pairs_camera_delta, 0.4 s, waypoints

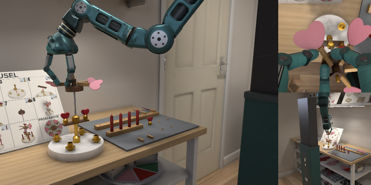R -254 -38 825, -2 98 21, 98 -3 22, 25, tips 0 -21 152, 18 10 152, -18 10 152. Base. Camera 1162, 0 -98 -18

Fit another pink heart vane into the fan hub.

position x=+1 y=-17 z=-2 grip=+2 thumb thumb_x=+0 thumb_y=+1 thumb_z=+0 index index_x=+0 index_y=+0 index_z=+0 middle middle_x=-1 middle_y=+0 middle_z=+0 | base forward=+0 left=+0 turn_left=+0.0
